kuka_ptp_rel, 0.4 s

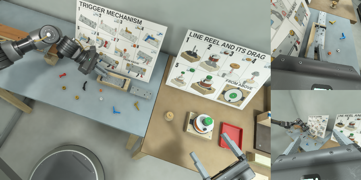R joints 20 66 -6 89 -52 49 -134, 527 -409 306, 41 91 -7, 91 -41 3, 110. L joints 41 25 -37 79 -64 -12 -143, 603 100 58, 26 -73 -64, -94 -34 0, 11. Torso joints 830. Base. Camera 309 -231 843, 37 18 -91, 61 -79 9

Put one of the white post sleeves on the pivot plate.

L: PTP_REL {A1 -0.08, A2 -0.02, A3 0.01, A4 -0.03, A5 0.14, A6 0.05, A7 -0.12}
L: GRIP(25.9)
